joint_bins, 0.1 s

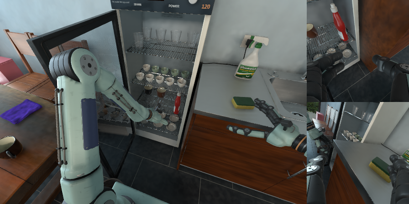R joints 26 8 0 129 67 65 -94, 571 -230 442, 66 72 -23, 75 -57 34, 152, tips 0 -92 177, 15 90 178, -15 90 178. L joints 3 31 -3 129 143 25 -106, 633 162 210, 63 -36 -69, -50 -87 0, 71, tips 0 47 176, 15 -46 178, -15 -46 178. Torso joints 325. Camera 49 28 898, 70 25 -68, 33 -94 0

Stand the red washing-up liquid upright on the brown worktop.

128 127 128 128 128 128 129 255 128 128 128 128 128 128 128 128 128 128 142 127 123 130 145 124 120 128 128 128 128 128 128 128 128 128 127
